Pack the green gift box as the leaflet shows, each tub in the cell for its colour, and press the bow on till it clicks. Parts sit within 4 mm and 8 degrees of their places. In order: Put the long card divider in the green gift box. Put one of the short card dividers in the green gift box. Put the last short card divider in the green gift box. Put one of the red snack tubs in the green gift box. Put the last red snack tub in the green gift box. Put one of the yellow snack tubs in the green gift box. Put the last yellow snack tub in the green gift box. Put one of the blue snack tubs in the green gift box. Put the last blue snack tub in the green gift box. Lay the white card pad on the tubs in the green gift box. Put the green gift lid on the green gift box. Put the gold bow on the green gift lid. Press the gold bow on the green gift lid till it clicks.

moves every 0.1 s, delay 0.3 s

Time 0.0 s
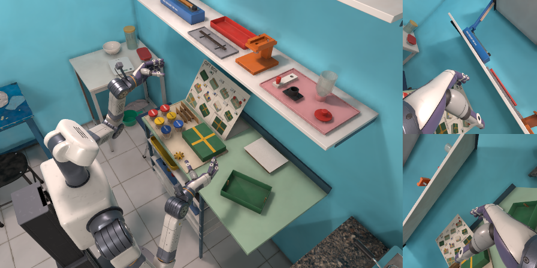C548 R497751435494497600599492506096t515488623i521606624m504606625r487607622l472604602e454818336 L452700531599495514514495401096t515512623i521394624m504394625r487393622l472396602e382780512

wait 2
Li501500500r500511501l500502501
Li502500500m501500500r500542494l502524507
Lm502500500r502563467l506554496
Lr503548448l507560467
Li501500500l504536455
Ll501509467
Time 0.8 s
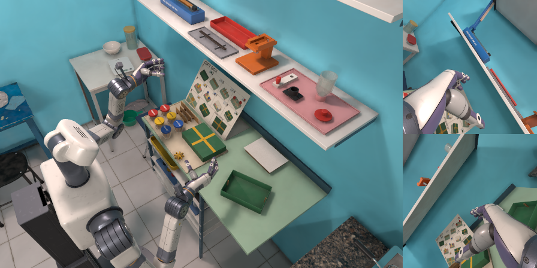C548 R497751435494497600599492506096t515488623i521606624m504606625r487607622l472604602e454818336 L452700531599495514514495401096t515512623i523395624m505394625r487426619l473413608e382780512

Ll500499488
Lr500500495l501499495
Ll501499496 B500500497
Lr500500498 B500500489
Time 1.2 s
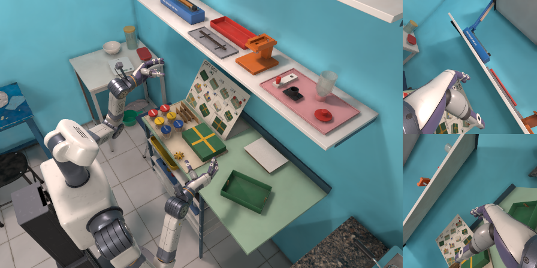C548 R497751435494497600599492506096t515488623i521606624m504606625r487607622l472604602e454818336 L452700531599495514514495401096t515512623i524395624m506394625r490460570l478462564e382780512

Lr500500499l500500499 B500500477
B500500466
B500500456
B500500446
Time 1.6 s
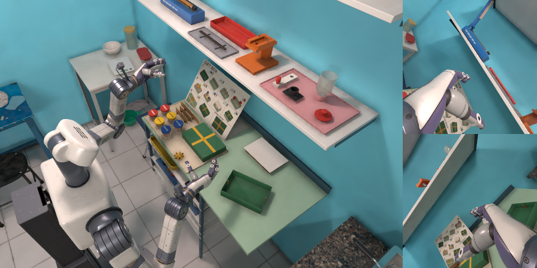C548 R498750433496497600600492504096t515488623i521606624m504606625r487607622l472604602e454818335 L455700530599495512512495401096t515512623i524395624m506394625r490460566l479461559e384780512

B500500438
B500500431
B500500426
B500500422
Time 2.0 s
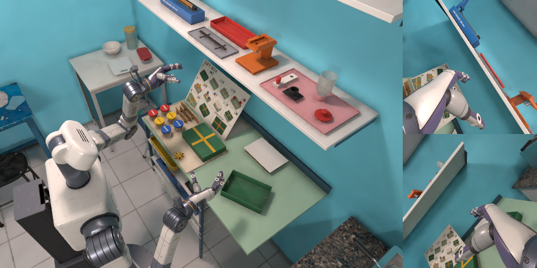C548 R504751416510497599599492490096t515488623i521606624m504606625r487607622l472604602e447818327 L475700518600495498498495400096t515512623i524395624m506394625r490460566l479461559e400780510

B500500420
B500500421
B500500423
B500500425
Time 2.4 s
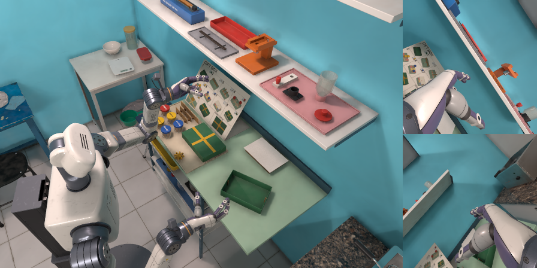C548 R509751388532497595594492468096t515488623i521606624m504606625r487607622l472604602e434818314 L503700494597495476476495403096t515512623i524395624m506394625r490460566l479461559e427780503

B500500430
B500500438
B500500445
B500500454
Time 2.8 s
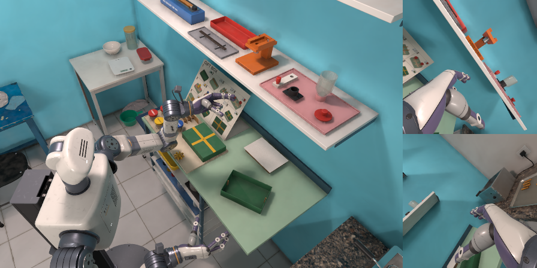C548 R506751359552497585585492448096t515488623i521606624m504606625r487607622l472604602e416818304 L525700463589495455455495411096t515512623i524395624m506394625r490460566l479461559e454780490

B500500464
B500500475
B500500487
hold
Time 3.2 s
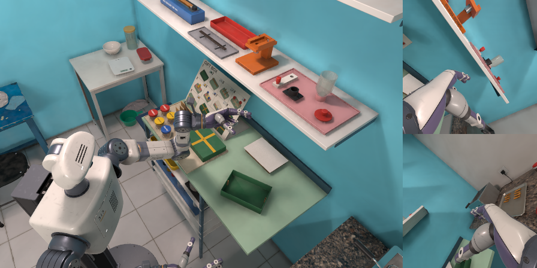C548 R501751340565497576576492435096t515488623i521606624m504606625r487607622l472604602e403818299 L536700440581495442441495419096t515512623i524395624m506394625r490460566l479461559e471780476

hold
L495507512502501502500t500495501i500507501m500506500 B500500500
L491516523504501504500t500488501i500515501m500512500
L486523533506502505500t500488501i500514500m500512500
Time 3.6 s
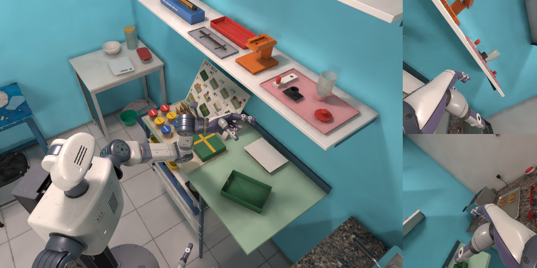C548 R500751336568497574573492432096t515488623i521606624m504606625r487607622l472604602e399818298 L538700435579495439439495421096t515512623i524395624m506394625r490460566l479461559e475780472

L484526539507503506500t500487500i500511500m500512500
L483528542508503507500t500488500i500512500m500512500
L483528542508502507500t500488500i500512500m500512500
L483528541508502507500t500488500i500512500m500512500
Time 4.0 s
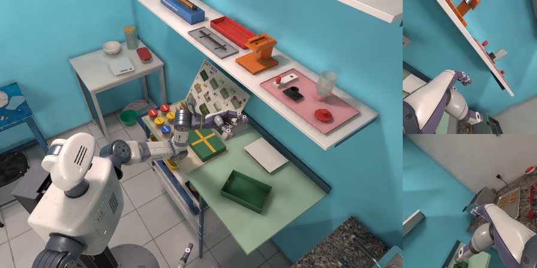C548 R500751336568497574573492432096t515488623i521606624m504606625r487607622l472604602e399818298 L533708445578504437437497422077t515500624i524410625m506406625r490460566l479461559e468783479

L484528540508503507500t500489500i500512500m500512500
L484528541508503507500t500490500i500512500m500512500
L484528542508502508500t500491500i500512500m500512500
L483529542508502508500t500490500i500506500m500511500
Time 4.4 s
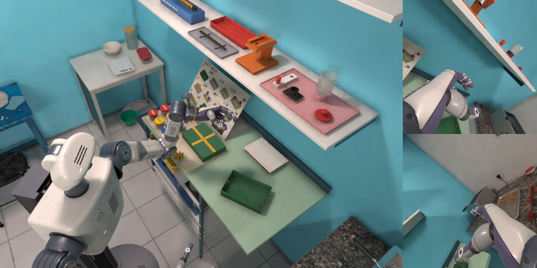C548 R500751336568497574573492432096t515488623i521606624m504606625r487607622l472604602e399818298 L526721463574519435434500425046t515485624i524425625m506422625r490460566l479461559e452790487

L483529541508502507500t500490500i500504500m500505500
L484529541508502507500t500499500i500502500
L484527541508503507500t500495499i499505499m500504499r500500499l500500499
L484528542508503507500t500498499i500502499m500502499r500499500l501500500
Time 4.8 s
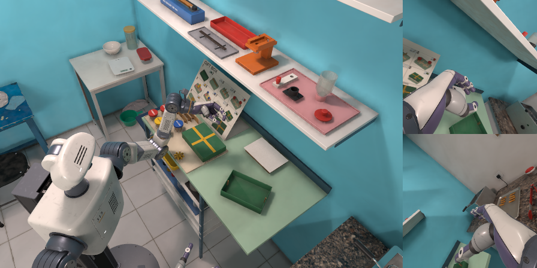C548 R500751336568497574573492432096t515488623i521606624m504606625r487607622l472604602e399818298 L519733481568534436431501427020t515472625i524438626m506437626r490460566l479461559e441795489

L484528542509502507500t501491498i500503499m500504499r500499499l500500499
L484529540509502507500t500499500i500499500m500501500r500500501l500500501
L483528540508502507500t500494498i499502499m500503499r500500499l500500499
L483528541508502508500t499503501i500497501m501498501r500500501l500500501
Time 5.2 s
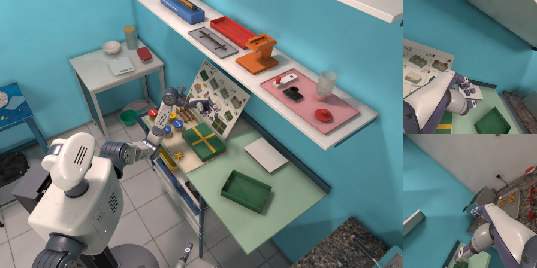C548 R500751336568497574573492432096t515488623i521606624m504606625r487607622l472604602e399818298 L512746499562548438428503431012t515467624i523442625m506440625r490460566l479461559e432798491

L484528541508502508500
L484529541508503507500
L484529541508503507500m500499500
L484528540508502507500
